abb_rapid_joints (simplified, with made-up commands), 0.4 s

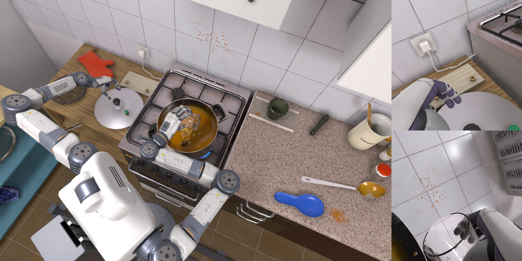R joints 77 -3 -88 117 -12 -110 57, 482 132 372, 82 -13 -56, 55 42 72, 59, tips 18 11 124, 20 84 125, 4 86 125, -13 86 122, -27 81 110. L joints 74 106 -101 90 131 -30 -21, 389 614 144, 9 -33 -94, -96 -27 0, 60, tips 15 -9 124, 24 -84 125, 6 -85 125, -10 -40 66, -21 -39 59. Torso joints 665. Base. Camera 116 -257 1326, 34 29 -89, 72 -69 5
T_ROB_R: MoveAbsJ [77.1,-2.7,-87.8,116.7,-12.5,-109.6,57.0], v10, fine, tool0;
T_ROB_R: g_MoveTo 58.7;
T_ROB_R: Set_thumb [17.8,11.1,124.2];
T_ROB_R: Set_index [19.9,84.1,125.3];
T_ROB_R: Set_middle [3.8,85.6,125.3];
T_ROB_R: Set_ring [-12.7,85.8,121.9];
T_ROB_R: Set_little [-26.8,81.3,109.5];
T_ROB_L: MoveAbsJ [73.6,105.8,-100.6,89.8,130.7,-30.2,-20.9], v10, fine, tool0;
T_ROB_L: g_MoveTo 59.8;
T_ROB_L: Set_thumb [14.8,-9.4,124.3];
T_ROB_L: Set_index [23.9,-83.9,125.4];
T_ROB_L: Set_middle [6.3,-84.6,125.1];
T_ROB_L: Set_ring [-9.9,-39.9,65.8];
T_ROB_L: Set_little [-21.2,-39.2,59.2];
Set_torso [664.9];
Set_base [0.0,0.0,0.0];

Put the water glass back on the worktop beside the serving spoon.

T_ROB_R: MoveAbsJ [69.9,0.8,-75.5,120.4,-8.9,-106.7,68.7], v150, fine, tool0;
T_ROB_R: g_MoveTo 43.7;
T_ROB_R: Set_thumb [14.6,50.1,114.2];
T_ROB_R: Set_index [20.1,65.3,123.3];
T_ROB_R: Set_middle [4.1,70.2,123.2];
T_ROB_R: Set_ring [-12.1,82.5,121.0];
T_ROB_R: Set_little [-26.6,80.9,109.6];
T_ROB_L: g_MoveTo 60.5;
T_ROB_L: Set_thumb [14.9,-9.1,124.3];
T_ROB_L: Set_index [23.9,-84.2,125.1];
T_ROB_L: Set_middle [6.3,-84.2,125.1];
T_ROB_L: Set_ring [-10.7,-40.0,66.1];
T_ROB_L: Set_little [-20.9,-39.2,59.3];
Set_base [0.0,0.1,0.0];
